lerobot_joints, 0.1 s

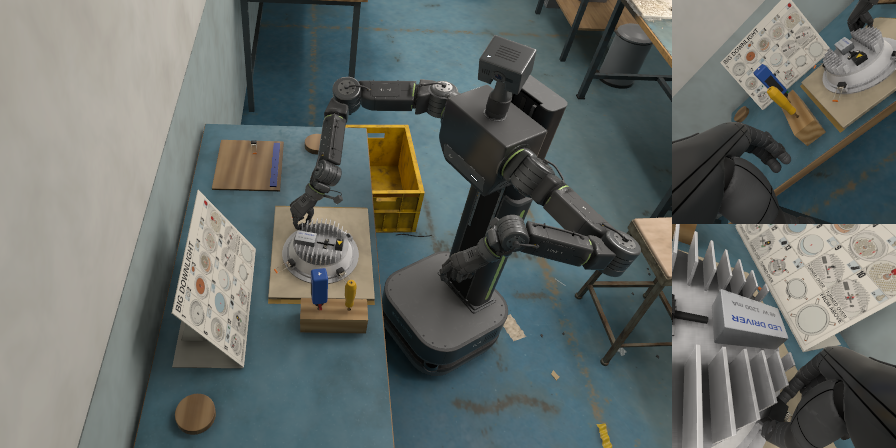R joints 88 41 -109 93 50 -51 69, 603 -177 35, 0 -1 -100, 100 5 -1, 9, tips 13 24 104, 13 54 105, 6 38 53, -9 36 47, -19 35 42. L joints 123 93 -107 126 92 -67 10, 417 330 230, 0 0 -100, -91 42 0, 53, tips 13 -7 104, 20 -72 105, 5 -72 105, -9 -34 55, -18 -32 50. Torso joints 687. Base. Camera 1214 919 1410, -38 -56 -74, -86 51 5
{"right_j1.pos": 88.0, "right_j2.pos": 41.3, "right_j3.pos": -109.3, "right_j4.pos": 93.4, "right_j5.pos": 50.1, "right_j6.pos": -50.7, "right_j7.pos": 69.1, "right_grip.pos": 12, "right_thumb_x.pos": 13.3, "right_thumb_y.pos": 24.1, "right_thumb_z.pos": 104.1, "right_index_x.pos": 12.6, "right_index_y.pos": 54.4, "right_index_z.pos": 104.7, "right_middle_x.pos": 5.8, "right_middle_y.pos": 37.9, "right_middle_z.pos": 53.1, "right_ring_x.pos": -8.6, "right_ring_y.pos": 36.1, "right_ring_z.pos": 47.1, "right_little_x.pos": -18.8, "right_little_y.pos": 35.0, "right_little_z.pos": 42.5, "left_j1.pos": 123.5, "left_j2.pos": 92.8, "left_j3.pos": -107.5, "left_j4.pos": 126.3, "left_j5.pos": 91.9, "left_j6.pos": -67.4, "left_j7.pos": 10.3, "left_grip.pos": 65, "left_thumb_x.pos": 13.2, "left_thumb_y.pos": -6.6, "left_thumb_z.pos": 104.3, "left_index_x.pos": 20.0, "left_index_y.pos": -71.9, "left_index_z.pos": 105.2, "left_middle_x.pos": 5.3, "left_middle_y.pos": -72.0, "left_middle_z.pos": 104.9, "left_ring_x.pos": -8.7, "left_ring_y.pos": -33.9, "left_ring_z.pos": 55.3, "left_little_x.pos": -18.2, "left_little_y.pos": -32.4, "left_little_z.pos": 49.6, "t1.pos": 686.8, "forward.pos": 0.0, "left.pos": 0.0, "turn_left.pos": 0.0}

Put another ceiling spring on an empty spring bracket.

{"right_j1.pos": 88.1, "right_j2.pos": 41.3, "right_j3.pos": -109.2, "right_j4.pos": 93.5, "right_j5.pos": 50.3, "right_j6.pos": -50.9, "right_j7.pos": 69.1, "right_grip.pos": 14, "right_thumb_x.pos": 13.2, "right_thumb_y.pos": 22.7, "right_thumb_z.pos": 104.1, "right_index_x.pos": 12.6, "right_index_y.pos": 56.8, "right_index_z.pos": 104.8, "right_middle_x.pos": 5.8, "right_middle_y.pos": 38.0, "right_middle_z.pos": 53.1, "right_ring_x.pos": -8.7, "right_ring_y.pos": 36.2, "right_ring_z.pos": 47.0, "right_little_x.pos": -18.5, "right_little_y.pos": 35.1, "right_little_z.pos": 42.4, "left_j1.pos": 123.5, "left_j2.pos": 92.8, "left_j3.pos": -107.5, "left_j4.pos": 126.4, "left_j5.pos": 91.9, "left_j6.pos": -67.5, "left_j7.pos": 10.3, "left_grip.pos": 66, "left_thumb_x.pos": 13.5, "left_thumb_y.pos": -5.8, "left_thumb_z.pos": 104.3, "left_index_x.pos": 20.0, "left_index_y.pos": -71.7, "left_index_z.pos": 105.2, "left_middle_x.pos": 5.2, "left_middle_y.pos": -72.0, "left_middle_z.pos": 104.9, "left_ring_x.pos": -8.8, "left_ring_y.pos": -33.9, "left_ring_z.pos": 54.5, "left_little_x.pos": -17.6, "left_little_y.pos": -32.6, "left_little_z.pos": 48.9, "t1.pos": 686.8, "forward.pos": 0.1, "left.pos": -0.1, "turn_left.pos": 0.0}
